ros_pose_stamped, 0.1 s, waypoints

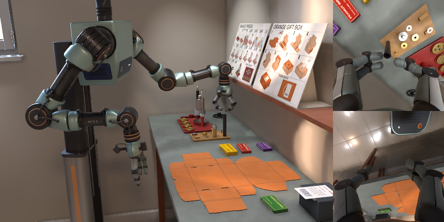R 216 -249 81, 14 0 -99, 0 100 0, 74, tips 0 -46 145, 12 45 147, -12 45 147. L 561 428 157, 0 0 -100, -90 44 0, 20, tips 0 19 129, 12 -18 130, -12 -18 131. Base. Camera 476 -1435 645, -12 96 -25, 99 12 -4
right_pose: {position: {x: 0.2157, y: -0.2494, z: 0.0806}, orientation: {x: 0.001, y: 0.998, z: 0.001, w: 0.069}}
right_gripper: {position: 0.0739}
right_thumb: {thumb_x: 0.0000, thumb_y: -0.0461, thumb_z: 0.1452}
right_index: {index_x: 0.0115, index_y: 0.0450, index_z: 0.1467}
right_middle: {middle_x: -0.0115, middle_y: 0.0449, middle_z: 0.1467}
left_pose: {position: {x: 0.5611, y: 0.4285, z: 0.1567}, orientation: {x: -0.531, y: 0.847, z: -0.001, w: 0.000}}
left_gripper: {position: 0.0201}
left_thumb: {thumb_x: 0.0000, thumb_y: 0.0192, thumb_z: 0.1290}
left_index: {index_x: 0.0115, index_y: -0.0180, index_z: 0.1305}
left_middle: {middle_x: -0.0115, middle_y: -0.0179, middle_z: 0.1306}
base: {forward: 0.0000, left: 0.0000, turn_left: 0.000}

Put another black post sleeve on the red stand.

right_pose: {position: {x: 0.2163, y: -0.2495, z: 0.0804}, orientation: {x: 0.004, y: 0.998, z: 0.001, w: 0.070}}
right_gripper: {position: 0.0744}
right_thumb: {thumb_x: 0.0000, thumb_y: -0.0463, thumb_z: 0.1452}
right_index: {index_x: 0.0115, index_y: 0.0453, index_z: 0.1468}
right_middle: {middle_x: -0.0115, middle_y: 0.0452, middle_z: 0.1467}
left_pose: {position: {x: 0.5612, y: 0.4294, z: 0.1399}, orientation: {x: -0.532, y: 0.847, z: -0.002, w: 0.002}}
left_gripper: {position: 0.0203}
left_thumb: {thumb_x: 0.0000, thumb_y: 0.0194, thumb_z: 0.1290}
left_index: {index_x: 0.0115, index_y: -0.0181, index_z: 0.1304}
left_middle: {middle_x: -0.0115, middle_y: -0.0180, middle_z: 0.1305}
base: {forward: 0.0004, left: 0.0000, turn_left: 0.001}
